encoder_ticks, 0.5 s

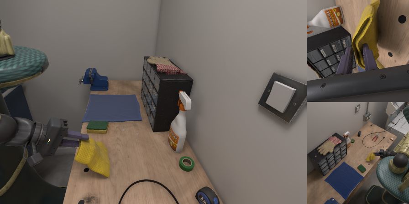R joints 85 81 16 138 -63 -50 41, 340 -158 1005, 83 25 -50, -49 -14 -86, 22. Torso joints 942. Camera 445 -608 1419, 25 84 -49, 97 -22 11
3013,2975,2231,3612,1327,1484,2511,22,942

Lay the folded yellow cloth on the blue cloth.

2936,2881,2329,3664,1486,1467,2531,0,942
